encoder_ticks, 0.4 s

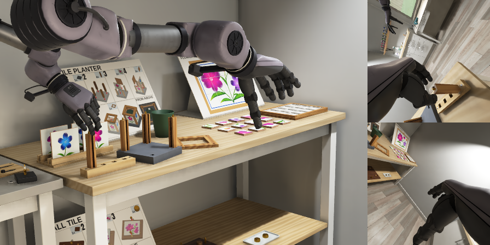R joints -46 17 132 14 -27 -17, 299 -290 273, 39 -7 -92, 86 39 33, 96, tips 15 -12 123, 26 105 124, 5 106 125, -16 106 122, -40 102 103. L joints -46 40 113 77 -32 -110, 211 338 142, 47 6 -88, -14 99 0, 33, tips 15 -23 125, 23 -71 125, 5 -71 125, -11 -40 66, -27 -38 59. Torso joints 788. Base. Camera -529 -1107 494, 59 78 -21, 80 -60 -3
1530,2237,3548,2202,1737,1857,96,15,-12,123,26,105,124,5,106,125,-16,106,122,-40,102,103,1522,2503,3336,2929,1682,802,33,15,-23,125,23,-71,125,5,-71,125,-11,-40,66,-27,-38,59,788,0,0,2048

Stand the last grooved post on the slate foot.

1529,2237,3548,2203,1738,1857,96,15,-12,123,26,105,124,5,106,125,-16,106,122,-40,102,103,1576,2449,3255,2959,1631,720,32,15,-23,124,23,-71,125,5,-71,125,-11,-40,66,-27,-37,59,788,0,0,2048
